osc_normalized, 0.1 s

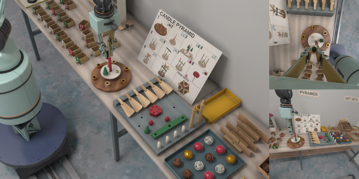R 317 -452 124, 0 1 -100, -91 42 1, 20. Base. Camera -647 -1267 1281, 54 37 -75, 56 -83 -1

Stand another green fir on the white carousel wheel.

[-0.001, 0.001, -0.065, 0.000, 0.000, 0.000, 1.00, 0.000, 0.000, 0.000]
